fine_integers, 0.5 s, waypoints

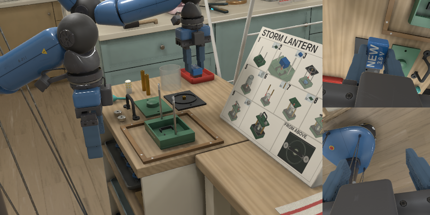R 312 -334 160, 1 0 -100, 0 -100 0, 94. L 593 77 160, 0 0 -100, -97 -25 -1, 31. Base. Camera 404 -1067 539, 6 91 -40, 99 -10 -8
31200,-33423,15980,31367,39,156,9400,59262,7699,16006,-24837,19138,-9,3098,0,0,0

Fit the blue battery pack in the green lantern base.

31193,-33423,15994,31369,40,165,9400,48692,-5316,10943,-24755,19237,-1,1999,4,-9,0
